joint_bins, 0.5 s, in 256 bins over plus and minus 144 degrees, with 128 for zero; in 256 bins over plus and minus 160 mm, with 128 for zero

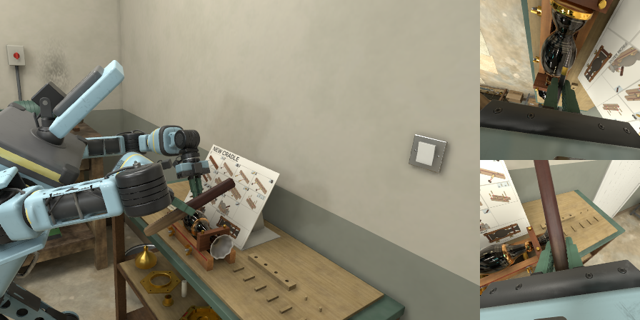R joints 142 28 -104 133 49 -102 -83, 510 -129 1004, 83 -21 -52, -7 -96 27, 22. L joints 115 31 -71 92 92 -80 -12, 576 70 960, 13 -44 -89, 95 30 -1, 9. Torso joints 352. Base. Camera 319 -1109 1487, 31 90 -30, 95 -30 7

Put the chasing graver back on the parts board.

125 122 132 124 128 127 144 0 128 137 125 132 127 118 125 0 128 128 128 128
